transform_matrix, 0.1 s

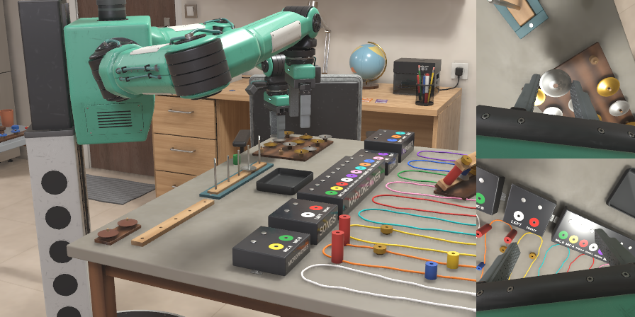R 461 -323 245, 0 0 -100, 0 100 0, 110. L 500 188 83, 0 0 -100, -20 98 0, 45. Base. Camera 156 -1776 569, 11 96 -27, 99 -12 -2
right matrix: -1.000 0.000 0.000 0.461 0.000 1.000 -0.001 -0.323 0.000 -0.001 -1.000 0.245; gripper: 0.110
left matrix: -0.979 -0.204 0.002 0.500 -0.204 0.979 0.002 0.188 -0.002 0.001 -1.000 0.083; gripper: 0.045
base: 0.000 0.000 0.000

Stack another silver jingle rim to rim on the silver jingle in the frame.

left matrix: -0.969 -0.247 0.003 0.474 -0.247 0.969 0.001 0.153 -0.003 0.000 -1.000 0.106; gripper: 0.035
